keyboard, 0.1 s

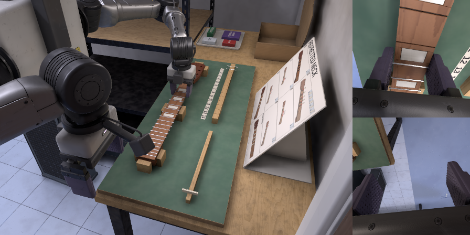R -139 364 326, 0 100 0, -29 0 -96, 94. L 13 569 880, 0 100 0, 95 0 -31, 49. Base. Camera 638, -1 62 78, 100 1 0

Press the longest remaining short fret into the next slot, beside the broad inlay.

L> r2 x11
